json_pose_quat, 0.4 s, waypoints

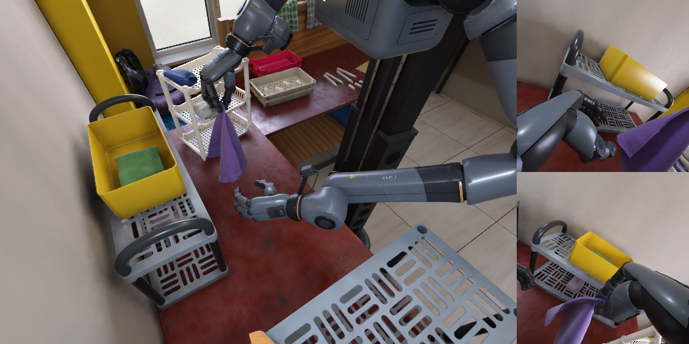R 418 -42 362, 8 9 -99, 99 9 8, 0, tips 17 36 125, 24 53 126, 6 53 125, -13 48 121. L 404 134 210, 14 -92 -38, -98 -18 9, 39, tips 17 -19 124, 26 -74 125, 6 -74 125, -15 -74 122. Base. Camera 500 534 743, -19 -63 -75, -94 33 -3
{"right": {"position": [0.418, -0.042, 0.362], "rotation": [0.002, -0.671, -0.739, -0.059], "gripper": 0.000, "thumb": [0.017, 0.036, 0.125], "index": [0.024, 0.053, 0.126], "middle": [0.006, 0.053, 0.125], "ring": [-0.013, 0.048, 0.121]}, "left": {"position": [0.404, 0.134, 0.210], "rotation": [0.384, 0.653, -0.512, 0.405], "gripper": 0.039, "thumb": [0.017, -0.019, 0.124], "index": [0.026, -0.074, 0.125], "middle": [0.006, -0.074, 0.125], "ring": [-0.015, -0.074, 0.122]}, "base": [0.000, 0.000, 0.000]}

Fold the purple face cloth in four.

{"right": {"thumb": [0.019, 0.059, 0.116], "index": [0.023, 0.037, 0.119], "middle": [0.006, 0.045, 0.122], "ring": [-0.012, 0.049, 0.121]}, "left": {"index": [0.026, -0.075, 0.125], "middle": [0.006, -0.075, 0.125], "ring": [-0.015, -0.075, 0.122]}}
